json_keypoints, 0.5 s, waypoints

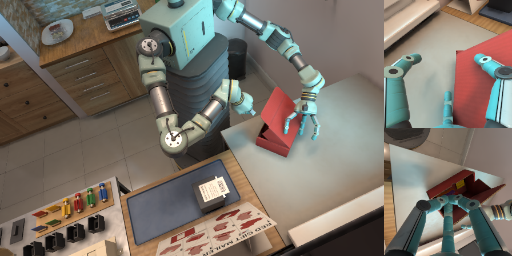R 404 -58 982, 18 43 -88, 69 59 42, 0, tips 0 -7 147, 7 4 147, -6 4 148. L 628 3 892, 22 -74 -63, -84 -48 27, 114, tips 0 65 146, 56 -33 147, -56 -32 147. Base. Camera 672 -642 1802, -44 37 -82, 79 59 -16
{"right": {"points": [383.2, -110.2, 1088.5, 397.3, -64.3, 978.0, 411.1, -52.5, 986.5], "thumb": [0.0, -6.6, 147.3], "index": [7.0, 4.4, 147.0], "middle": [-5.9, 4.1, 147.9]}, "left": {"points": [601.5, 91.9, 967.4, 572.5, -29.3, 909.5, 684.3, 35.0, 873.6], "thumb": [0.0, 65.0, 146.4], "index": [56.4, -32.6, 146.7], "middle": [-55.9, -32.4, 146.5]}, "base": [0.0, 0.0, 0.000]}

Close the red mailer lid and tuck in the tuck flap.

{"right": {"points": [420.8, -26.0, 1111.5, 393.6, -6.2, 995.9, 402.0, 11.8, 998.7], "thumb": [0.0, -2.5, 145.0], "index": [1.6, 1.4, 143.8], "middle": [0.2, 0.3, 143.9]}, "left": {"points": [600.9, 91.9, 967.6, 571.6, -29.4, 909.1, 685.0, 35.7, 873.9], "thumb": [0.0, 66.7, 146.2], "index": [56.7, -32.8, 146.7], "middle": [-56.2, -32.6, 146.5]}}
